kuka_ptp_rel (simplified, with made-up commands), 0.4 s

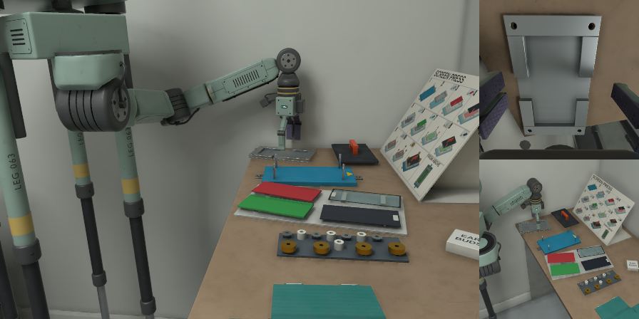R joints -119 78 69 91 103 111 -164, 347 536 37, 0 0 -100, 29 -96 0, 120. Torso joints 608. Base. Camera 953 -424 339, -61 74 -29, 78 63 -4

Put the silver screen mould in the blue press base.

PTP_REL {A1 -0.14, A2 -0.70, A3 0.61, A4 -0.03, A5 0.72, A6 -0.64, A7 0.29}
GRIP(120.0)
